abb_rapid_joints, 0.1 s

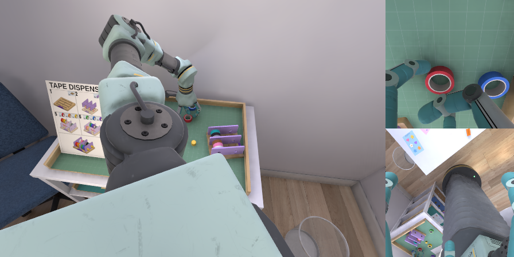R joints 160 56 -124 108 -98 134 2, 334 -331 543, 0 0 -100, -99 11 0, 142, tips 0 -82 147, 71 41 147, -71 41 147. L joints 77 91 -122 82 -97 54 65, 252 653 34, 0 0 -100, -1 100 0, 53, tips 0 -29 103, 33 -19 147, -32 -19 147. Torso joints 456. Base. Head 68 51. Camera 52 72 686, 23 58 -78, 93 -37 0
T_ROB_R: MoveAbsJ [159.6,56.2,-123.7,107.9,-98.4,134.3,2.5], vmax, fine, tool0;
T_ROB_R: g_MoveTo 142.1;
T_ROB_R: Set_thumb [0.0,-81.8,146.7];
T_ROB_R: Set_index [70.7,40.8,146.7];
T_ROB_R: Set_middle [-70.8,40.8,146.7];
T_ROB_L: MoveAbsJ [77.4,90.7,-121.9,82.3,-96.6,53.5,64.8], vmax, fine, tool0;
T_ROB_L: g_MoveTo 53.2;
T_ROB_L: Set_thumb [0.0,-28.6,102.5];
T_ROB_L: Set_index [32.7,-18.7,146.8];
T_ROB_L: Set_middle [-32.3,-18.9,146.5];
Set_torso [456.3];
Set_base [0.0,0.0,0.0];
Set_head [68.2,51.1];

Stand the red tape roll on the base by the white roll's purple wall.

T_ROB_R: MoveAbsJ [159.7,56.3,-123.7,107.9,-98.4,134.3,2.5], vmax, fine, tool0;
T_ROB_R: Set_index [70.7,40.8,146.8];
T_ROB_R: Set_middle [-70.7,40.8,146.8];
T_ROB_L: MoveAbsJ [76.7,90.1,-122.3,81.7,-95.5,52.2,64.9], vmax, fine, tool0;
T_ROB_L: g_MoveTo 52.9;
T_ROB_L: Set_thumb [0.0,-28.5,102.8];
T_ROB_L: Set_index [33.1,-18.0,146.5];
T_ROB_L: Set_middle [-32.1,-18.3,146.3];
